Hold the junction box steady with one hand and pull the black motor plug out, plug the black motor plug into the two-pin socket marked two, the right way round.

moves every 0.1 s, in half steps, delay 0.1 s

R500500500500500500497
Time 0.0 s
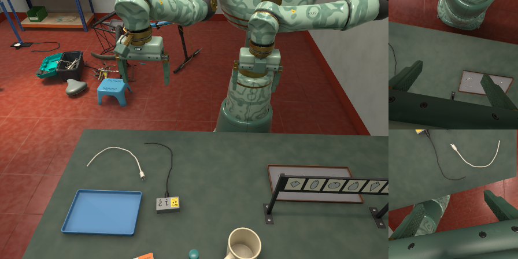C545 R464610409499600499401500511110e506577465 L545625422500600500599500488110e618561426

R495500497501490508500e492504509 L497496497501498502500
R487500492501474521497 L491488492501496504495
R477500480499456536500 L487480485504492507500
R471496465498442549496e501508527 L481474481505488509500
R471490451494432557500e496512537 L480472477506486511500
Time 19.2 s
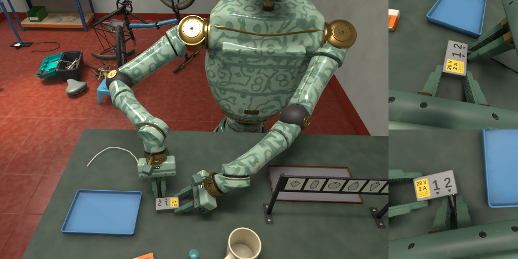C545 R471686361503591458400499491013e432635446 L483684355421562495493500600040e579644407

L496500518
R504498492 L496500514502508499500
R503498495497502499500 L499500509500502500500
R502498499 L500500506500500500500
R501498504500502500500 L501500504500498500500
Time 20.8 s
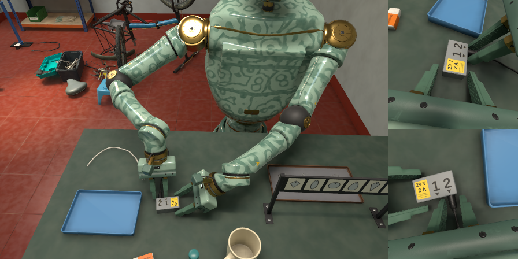C545 R471686361503591458400499492025e432635446 L483685355422562494492500600055e580646407

R499476504 L501478502
R499456511500500500509 L503456503500500500507
R496436525 L506436506
R493426536500500500508 L506424511500500500507
R493430542 L508424512
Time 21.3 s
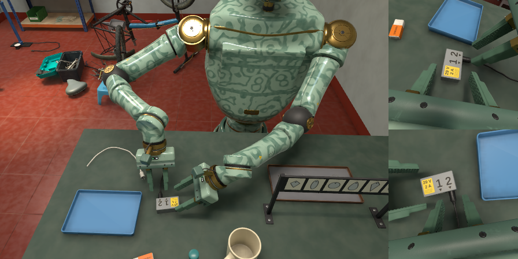C545 R470676364502590457400499492042e430631448 L484675356422562494492500600069e582646406

R493440542500500500508 L508434512500502500507
R495456535 L508448510
R496468527 L504462507501500502500
R499482515 L503480503
hold
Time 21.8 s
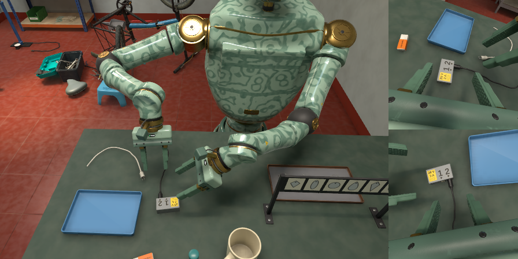C545 R469663373503590457400499492050e425622454 L486661358422562493492500600076e585646404

hold
hold
hold
hold
hold
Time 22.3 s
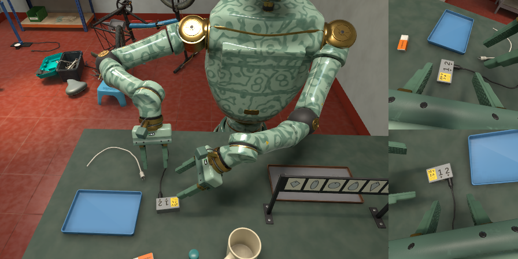C545 R469663373503590457400499492050e425622455 L486661358422562494492500600076e586646404

hold
hold
hold
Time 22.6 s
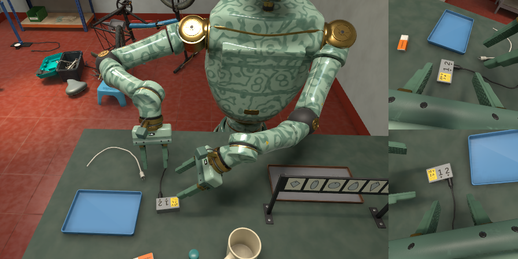C545 R469663373503590457400499492050e425622455 L486661358422562494492500600076e586646404

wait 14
L501498502
done
